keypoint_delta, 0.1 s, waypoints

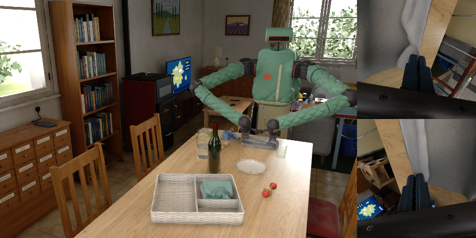R 503 765 2044, 28 69 67, -26 72 -64, 2. L 674 759 1972, 27 69 67, 26 -72 64, 2. Base. Camera 811, 0 30 95, 100 0 0

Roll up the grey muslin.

R491523478507472520507482519 L491525477507472519506482518 B500501500
